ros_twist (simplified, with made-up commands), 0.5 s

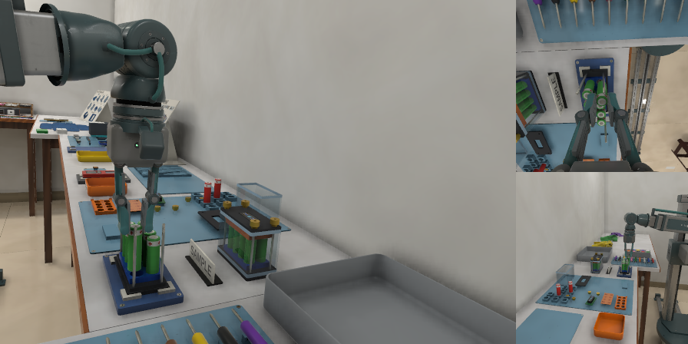R 181 -480 910, 0 0 -100, 1 100 0, 17. Base. Camera -307 -379 1086, 84 -50 -19, -50 -86 9

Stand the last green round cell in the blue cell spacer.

twist: {linear: {x: -0.002, y: -0.008, z: -0.016}, angular: {x: 0.00, y: 0.00, z: 0.00}}
gripper: {position: 0.011}
cmd_vel: {linear: {x: 0.000, y: 0.000}, angular: {z: 0.000}}
